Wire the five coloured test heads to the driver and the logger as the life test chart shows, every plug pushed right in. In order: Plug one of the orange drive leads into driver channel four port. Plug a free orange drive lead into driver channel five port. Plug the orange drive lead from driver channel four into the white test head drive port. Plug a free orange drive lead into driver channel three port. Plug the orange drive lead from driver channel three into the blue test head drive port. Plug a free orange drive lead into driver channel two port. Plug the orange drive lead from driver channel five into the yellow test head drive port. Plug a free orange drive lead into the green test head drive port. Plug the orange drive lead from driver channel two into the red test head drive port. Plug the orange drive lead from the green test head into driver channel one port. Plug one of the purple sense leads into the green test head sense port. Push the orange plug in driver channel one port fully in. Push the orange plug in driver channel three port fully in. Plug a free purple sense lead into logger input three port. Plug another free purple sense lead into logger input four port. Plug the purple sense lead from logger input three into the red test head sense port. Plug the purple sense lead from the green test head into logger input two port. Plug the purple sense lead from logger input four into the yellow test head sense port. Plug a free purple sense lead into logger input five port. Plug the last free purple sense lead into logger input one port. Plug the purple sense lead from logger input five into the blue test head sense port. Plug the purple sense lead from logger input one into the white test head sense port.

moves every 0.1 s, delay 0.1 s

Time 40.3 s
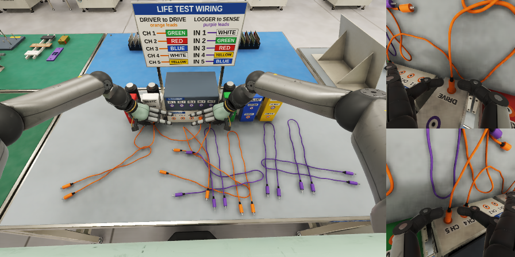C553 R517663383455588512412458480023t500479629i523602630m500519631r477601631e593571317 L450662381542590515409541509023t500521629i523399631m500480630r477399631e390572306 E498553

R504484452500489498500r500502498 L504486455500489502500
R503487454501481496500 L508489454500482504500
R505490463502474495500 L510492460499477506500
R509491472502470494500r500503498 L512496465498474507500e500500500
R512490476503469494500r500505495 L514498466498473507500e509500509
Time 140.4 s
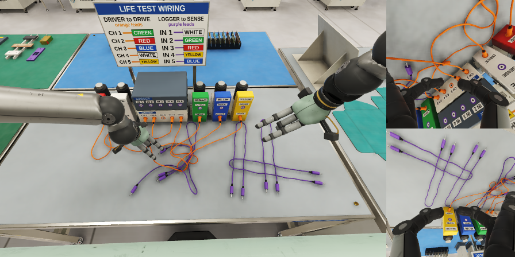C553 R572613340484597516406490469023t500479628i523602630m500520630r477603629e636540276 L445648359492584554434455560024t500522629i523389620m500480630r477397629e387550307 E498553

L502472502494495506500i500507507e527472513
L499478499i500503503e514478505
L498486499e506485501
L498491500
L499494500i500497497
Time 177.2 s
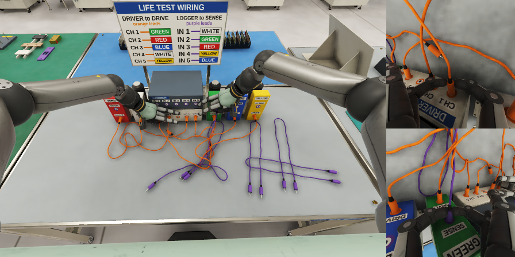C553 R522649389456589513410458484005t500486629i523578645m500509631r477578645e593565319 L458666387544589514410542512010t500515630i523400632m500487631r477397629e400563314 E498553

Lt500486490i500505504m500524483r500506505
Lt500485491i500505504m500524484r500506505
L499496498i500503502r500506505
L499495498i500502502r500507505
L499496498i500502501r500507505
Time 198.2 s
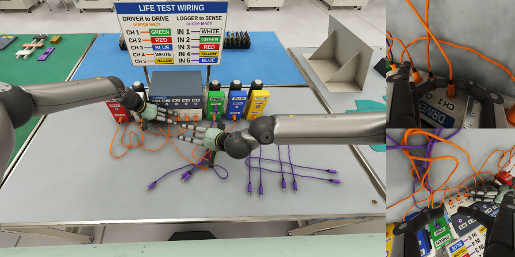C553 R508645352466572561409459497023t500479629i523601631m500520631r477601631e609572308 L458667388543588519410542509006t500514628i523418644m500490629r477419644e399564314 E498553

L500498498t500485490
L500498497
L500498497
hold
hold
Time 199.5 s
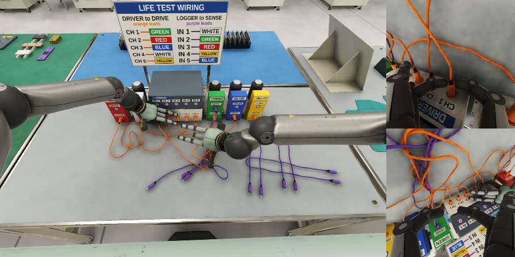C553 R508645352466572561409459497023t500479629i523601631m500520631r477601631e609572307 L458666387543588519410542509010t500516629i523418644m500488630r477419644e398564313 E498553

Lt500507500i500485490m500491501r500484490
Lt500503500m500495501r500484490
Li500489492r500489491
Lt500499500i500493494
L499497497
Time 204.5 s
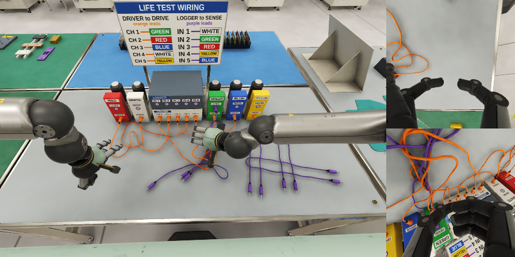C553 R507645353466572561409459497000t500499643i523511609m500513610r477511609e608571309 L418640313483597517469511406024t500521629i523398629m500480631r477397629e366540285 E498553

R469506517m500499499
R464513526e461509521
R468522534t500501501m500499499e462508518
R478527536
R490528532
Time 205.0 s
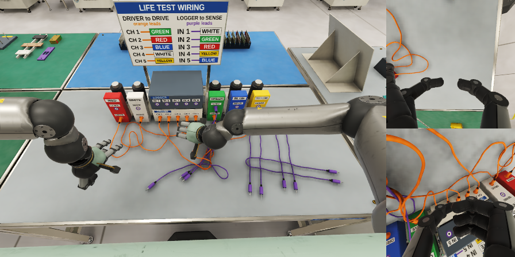C553 R492652365466572560409459497000t500499645i523511608m500512609r477511608e592576318 L418640313483597517469511406024t500521629i523398629m500480631r477397629e367540285 E498553

R499522523t500501500
R502514515
R501507508
hold
R501500499
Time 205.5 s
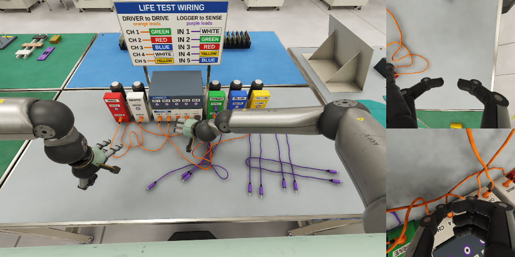C553 R488662377466572561409459497000t500500645i523511608m500512608r477511608e585580319 L418640313483597517469511406024t500521629i523398629m500480631r477397629e367540285 E498553

hold
hold
hold
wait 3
R502500504
R502501510
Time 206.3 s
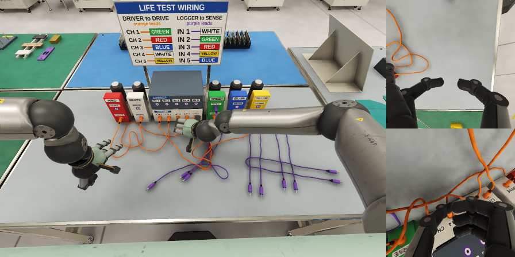C553 R489662377466572561409459497000t500500645i523511608m500512608r477511608e585580319 L418640313483597517469511406024t500521629i523398629m500480631r477397629e367540285 E498553

R501501511
R501500509
R501499508
R503498508
R504498508
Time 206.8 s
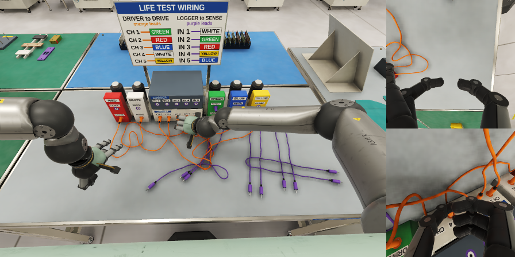C553 R489663382466572560409459497000t500501645i523511608m500512608r477511608e584580320 L418640313483597517469511406024t500521629i523398629m500480631r477397629e367540285 E498553

R505499507e498496502
R505498506t500497501
R504498505t500496502
R503498502t500495502
R503498497t500494503
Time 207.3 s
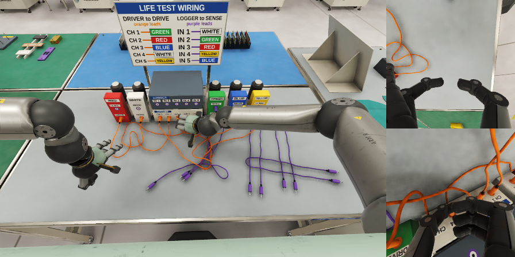C553 R490663383465572560409459497000t500503643i523511608m500512608r477511608e584579320 L418640313483597517469511406024t500521629i523398629m500480631r477397629e367540285 E498553

R502496489
R502494483t500494503
R499490481
R492486484t500500501
R481487488t500502499
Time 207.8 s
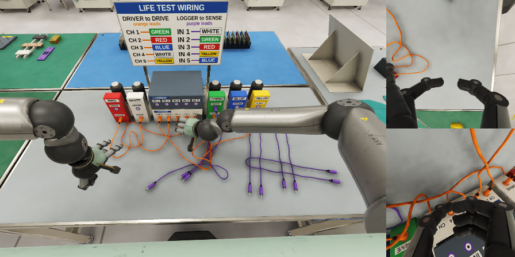C553 R489660376466572561409459497000t500497646i523511608m500512608r477511608e586579319 L418640313483597517469511406024t500521629i523398629m500480631r477397629e366540285 E498553

R471491491t500503499e476502508
R465497494e467504509
R463501499e463508507
R469506501e467508504
R477509503
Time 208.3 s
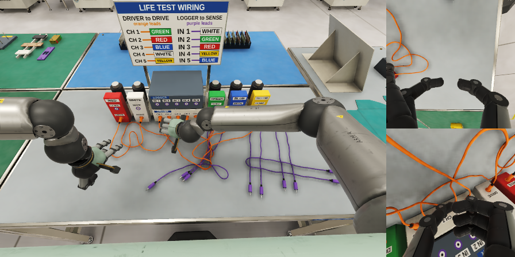C553 R472658373466572561409459497000t500500646i523511608m500512608r477511608e574581322 L418640313483597517469511406024t500521629i523398629m500480631r477397629e367540285 E498553

R488510506
R495508507500500500500
R498504505
hold
hold
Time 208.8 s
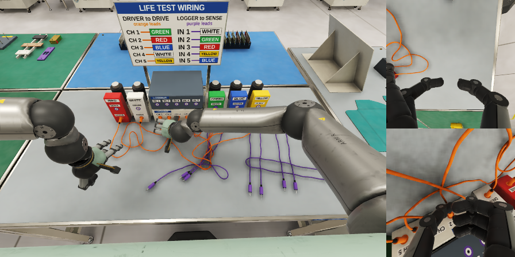C553 R467663376466572560409459497000t500500645i523511608m500512608r477511608e565584322 L418640313483597517469511406024t500521629i523398629m500480631r477397629e367540285 E498553

Rt500500499
R501499500
R501500504
R501500509
R501500510
R501499509
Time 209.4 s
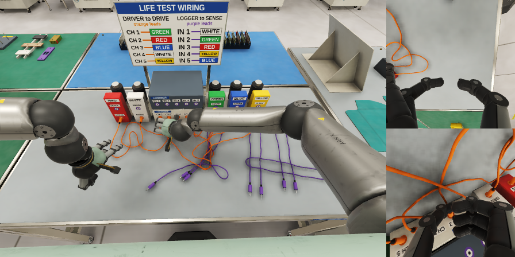C553 R467663378466572560409459497000t500500644i523511608m500512608r477511608e565584322 L418640313483597517469511406024t500521629i523398629m500480631r477397629e367540285 E498553

R501499508
R502499508t500499501
R505499506
R506499505
R505500504t500497502
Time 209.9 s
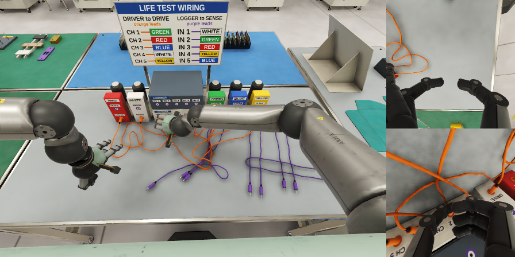C553 R467663382466572560409459497000t500502644i523511608m500512608r477511608e564583323 L418640313483597517469511406024t500521629i523398629m500480631r477397629e367540285 E498553

R504500502t500496503
R503501497
R502501492t500494504
R502499485e502498501
R502495480t500494503
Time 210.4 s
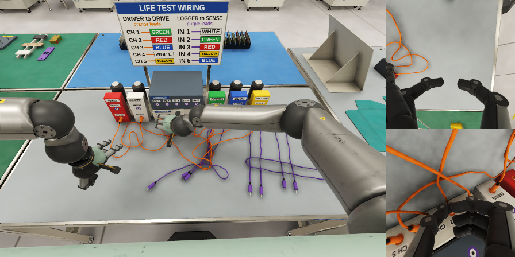C553 R468663382466572561409459497000t500502645i523511608m500512608r477511608e565583322 L418640313483597517469511406024t500521629i523398629m500480631r477397629e367540285 E498553

R502490480
R501485482t500498500
R501478476t500502498
R501474467t500503498
R502474463e505499499
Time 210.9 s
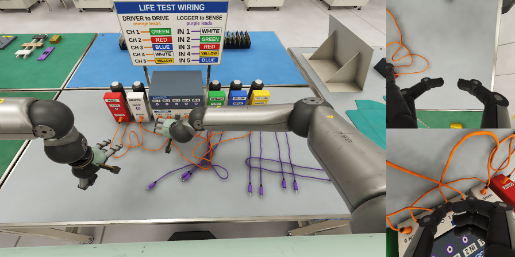C553 R469656371466572560409459497000t500497647i523511608m500512608r477511608e569582322 L418640313483597517469511406024t500521629i523398629m500480631r477397629e367540285 E498553

R502476462e501501499
R502480469
R501486479
R501493490
hold
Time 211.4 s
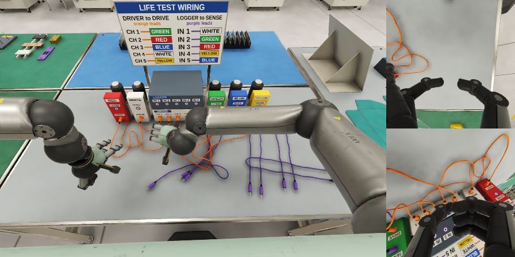C553 R469645354466572561409459497000t500499645i523511608m500512608r477511608e571583322 L418640313483597517469511406024t500521629i523398629m500480631r477397629e367540285 E498553

hold
hold
R500503503
R499507509
R498512517
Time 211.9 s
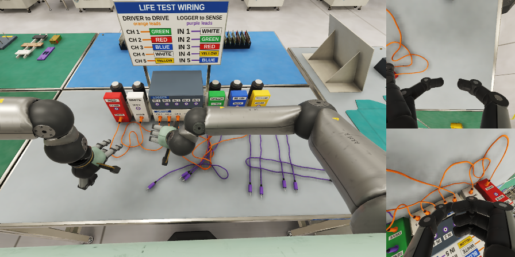C553 R469646355466572560409459497000t500500645i523511608m500512608r477511608e571583322 L418640313483597517469511406024t500521629i523398629m500480631r477397629e367540285 E498553

R497517524
R497523530e494497502
R498525533e491497502
R499522529e490500501
R499518521
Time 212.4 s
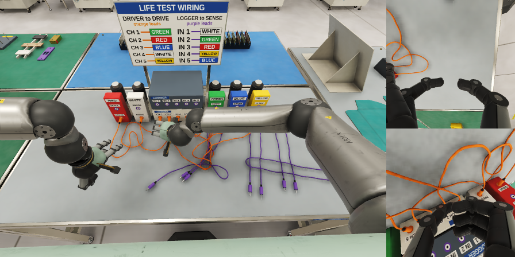C553 R467658370467572560408460497000t500500645i523511608m500512608r477511608e568582322 L418640313483597517469511406024t500521629i523398629m500480631r477397629e367540285 E498553

R500512513
R501508508
R501505508
R501504511
R501503511
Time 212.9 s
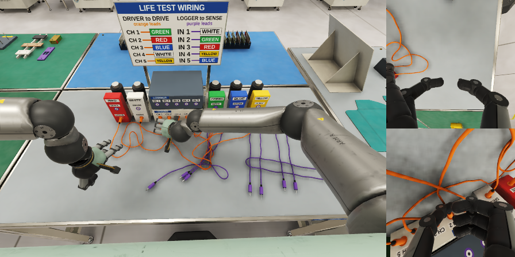C553 R467664378466572560409459497000t500500645i523511608m500512608r477511608e565584322 L418640313483597517469511406024t500521629i523398629m500480631r477397629e367540285 E498553

R501501509
R502499508
R503498508
R504497508
R505495508
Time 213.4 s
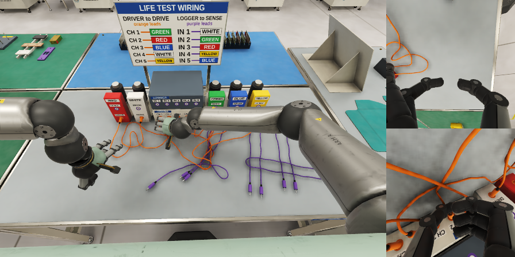C553 R467665381466572560409460497000t500500645i523511608m500512608r477511608e563584323 L418640313483597517469511406024t500521629i523398629m500480631r477397629e367540285 E498553

R505495508
R504496508
hold
R503496506
R502496502t500498501
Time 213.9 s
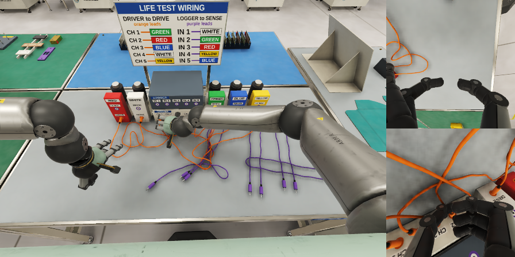C553 R468664382466573560409460497000t500501644i523511608m500512608r477511608e564584323 L418640313483597517469511406024t500521629i523398629m500480631r477397629e367540285 E498553

R502496497
R502494490e503497501
R503492484t500498501e505496501
R504488482
R508485484
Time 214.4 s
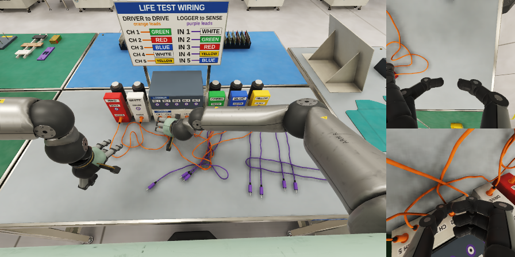C553 R469662377466572560409459497000t500500645i523511608m500512608r477511608e566583322 L418640313483597517469511406024t500521629i523398629m500480631r477397629e367540285 E498553

R516486488t500501500
R524491492t500501500
R530496497
R533502500e527494495
R530507503e522495495
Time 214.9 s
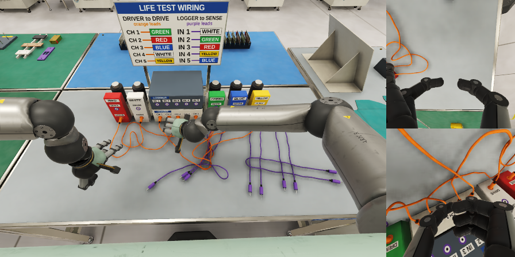C553 R480657373466572561409459497000t500500645i523511608m500512608r477511608e578580321 L418640313483597517469511406024t500521629i523398629m500480631r477397629e367540285 E498553

R524510505e515499495
R516512507
R506511508
R502506505
hold
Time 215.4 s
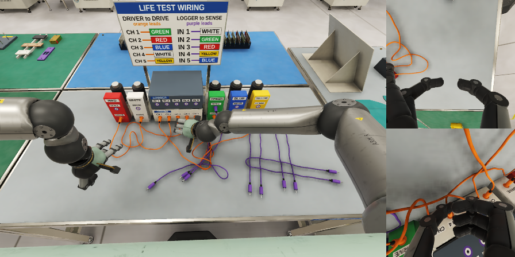C553 R489663377466572560409459497000t500500645i523511608m500512608r477511608e585580319 L418640313483597517469511406024t500521629i523398629m500480631r477397629e367540285 E498553

hold
R501501504
R501504509
R501503510
R500501509t500499500
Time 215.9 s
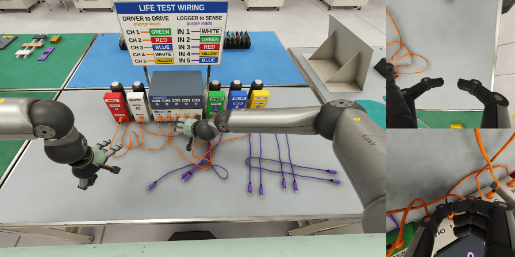C553 R489664379466572560409459497000t500501645i523511608m500512608r477511608e584580319 L418640313483597517469511406024t500521629i523398629m500480631r477397629e367540285 E498553

R501499508
R503498507
R504497508
R504496508
R504495507
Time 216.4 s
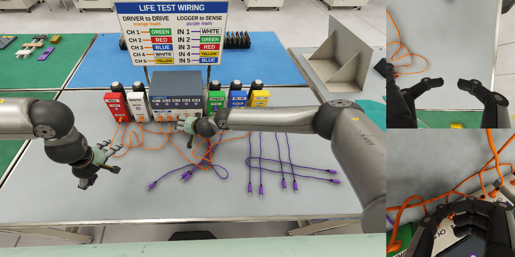C553 R489665383466572560409459497000t500501645i523511608m500512608r477511608e583581320 L418640313483597517469511406024t500521629i523398629m500480631r477397629e367540285 E498553

R504495506
R503496506t500498501
R503496505
R502496501
R502496496
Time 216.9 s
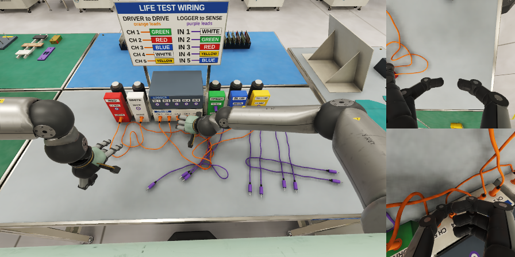C553 R490664383466573560409460497000t500501644i523511608m500512608r477511608e584580320 L418640313483597517469511406024t500521629i523398629m500480631r477397629e367540285 E498553

R502494490e503497500
R502491484t500498501e506495500
R502486482e507495499
R501482482t500500501e507494499
R501473478t500501500e509491499
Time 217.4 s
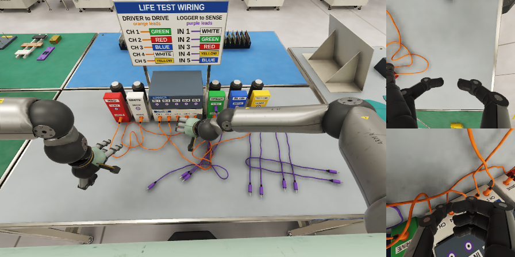C553 R490659376466572561409459497000t500499645i523511608m500512608r477511608e587578319 L418640313483597517469511406024t500521629i523398629m500480631r477397629e367540285 E498553

R502467471e510489499
R501466465t500501499e509490499
R501471463e505492500
R501478467
R502486476
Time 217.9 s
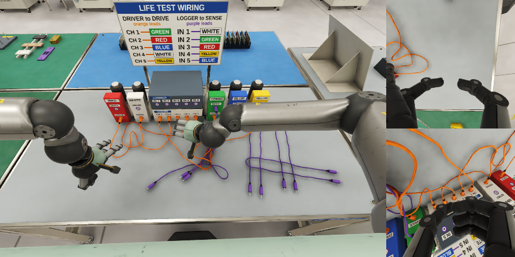C553 R491644359466572561409459497000t500500645i523511608m500512608r477511608e592573318 L418640313483597517469511406024t500521629i523398629m500480631r477397629e367540285 E498553

R501493487
R501497495
hold
hold
Rt500499500i500501501r500500501
Rt500489504i500507513m500503511r500507513
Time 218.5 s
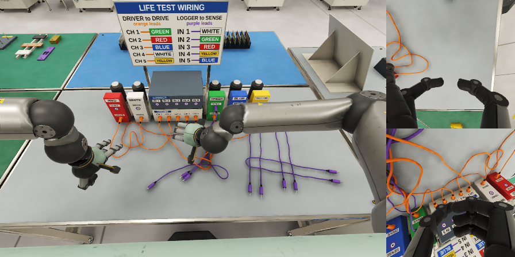C553 R491641354466572560409459497000t500500645i523511608m500512608r477511608e592573318 L418640313483597517469511406024t500521629i523398629m500480631r477397629e367540285 E498553

Rt500470508i500533533m500519531r500533533
Rt500447506i500568531m500546538r500568531
Rt500443500i500579509m500555525r500579509
Rt500452494i500561489m500540509r500561489
Rt500469493
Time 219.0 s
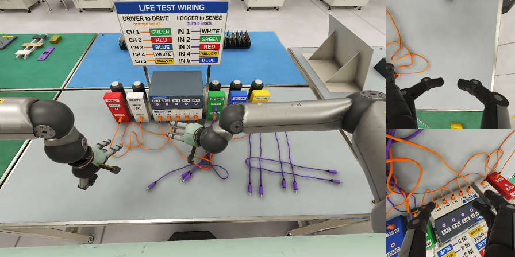C553 R491641354466572560409459497092t500450652i523583641m500560648r477583641e592573318 L418640313483597517469511406024t500521629i523398629m500480631r477397629e367540285 E498553

Rt500481494m500509499
Rt500490496i500503497r500503497
R500499498t500497498m500500499
R500499494t500503499m500494500
R499498489500498500500t500507499m500491499
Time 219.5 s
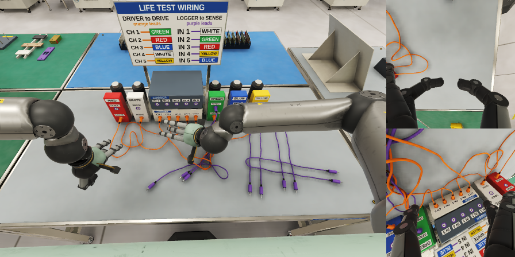C553 R491641354466572561409459497126t500426646i523600632m500572647r477600632e592573318 L418640313483597517469511406024t500521629i523398629m500480631r477397629e367540285 E498553

R499498485498492499500t500509499m500490499
R499498483497485498500t500510499m500490499
R499498484496479497500t500509500m500490500
R499498485495475496500t500507500m500489500
R499499486495472495500t500506500m500489500e511485497
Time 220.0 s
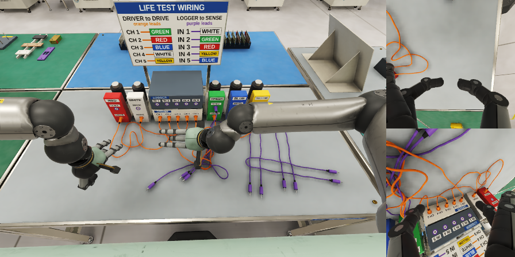C553 R490641346455576547411463475099t500439645i523599633m500556646r477599633e597571317 L418640313483597517469511406024t500521629i523398629m500480631r477397629e367540285 E498553

R499499486496472495500t500507500m500488499e506484500
R499500486496472494500t500507500m500488494
R499501486496471493500t500508500m500488490
R499501486497471493500t500509499m500489486
R499502486498472493500t500509497m500490490
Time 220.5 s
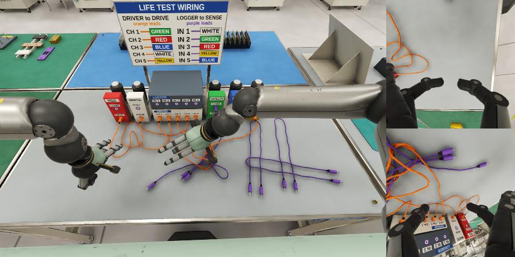C553 R489641338448585514432469434071t500448645i523599633m500537639r477599633e599563317 L418640313483597517469511406024t500521629i523398629m500480631r477397629e367540285 E498553

R499503486499472493500t500509494m500491494
R499503486499472493500t500509491m500490498
R499504486500472492500t500510488m500490499e472485513
R499504487501473492500t500510489m500495500e469485513
R499505487502473493500t500510492m500495500e469486511
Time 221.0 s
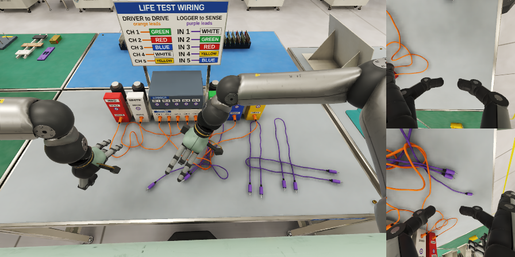C553 R488644330461591488472476407040t500464635i523599633m500522631r477599633e588557323 L418640313483597517469511406024t500521629i523398629m500480631r477397629e367540285 E498553

R499506487502472493500t500508496
R499507488503472493500t500507499
R499508488504473494500t500506501
R499509489505473494500t500506501m500499500
R500510490505473494500
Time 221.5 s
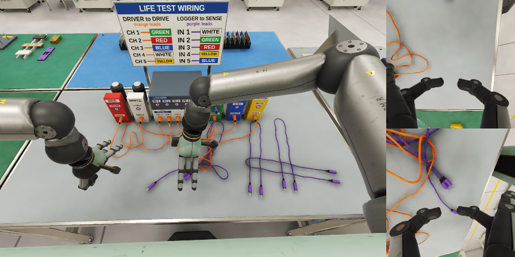C553 R488649323482596478520482404026t500475629i523599633m500519631r477599633e570551328 L418641313483597517469511406024t500521629i523398629m500480631r477397629e367540285 E498553

R500510490506473495500t500504500
R501511491507473496500t500501499m500497499
R501514491506475497500t500504497i500501499m500492496r500501499
R500516492506478497500t500502500i500504496m500501500r500504496
R500518492504487498500i500503498m500503501r500503498
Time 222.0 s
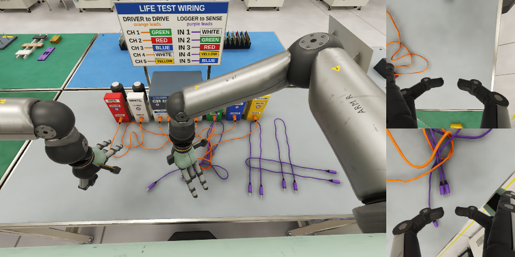C553 R488656319500599485563488424017t500479628i523598633m500514629r477598633e554548329 L418641313483597517469511406024t500521629i523398629m500480631r477397629e367540285 E498553

R501519493502494500500i500503498r500503498e490508499
R501516495i500504496m500502501r500504496
R501509496500500500500
R501504498i500503497r500503497
hold
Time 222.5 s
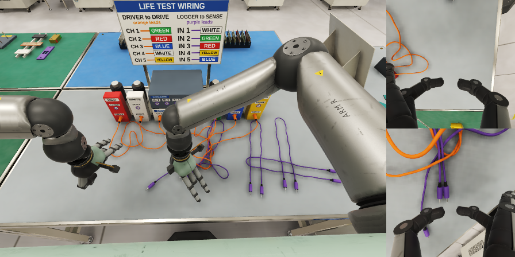C553 R488662316503599488570489429020t500480629i523599632m500518631r477599632e548550329 L418639313483597517469511406024t500521629i523398629m500480631r477397629e367539284 E498553

hold
hold
R501502499500496500500
R501506499500492500500r500504496
R500508499500488501500i500504496
R500510500500485501500
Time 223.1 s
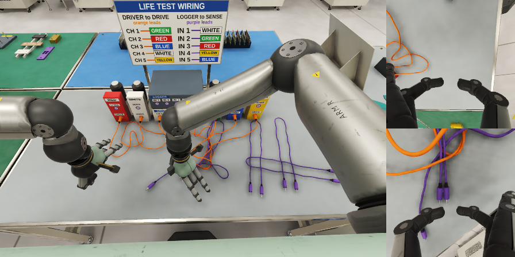C553 R488664316504599488574489434020t500480629i523600632m500518631r477600632e547551328 L418639313483597517469511406024t500521629i523398629m500480631r477397629e367539285 E498553

R501512500500488500500
R501512499500493500500
R501512499
R501510498
R501505499501499500500
